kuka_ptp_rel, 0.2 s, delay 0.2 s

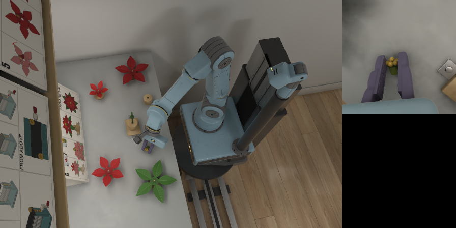R joints 26 6 44 136 53 19 90, 426 164 17, 38 43 -82, 75 -66 0, 19. Torso joints 346. Camera 517 626 1337, -16 -41 -90, -97 22 8

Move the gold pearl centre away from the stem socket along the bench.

GRIP(30.9)
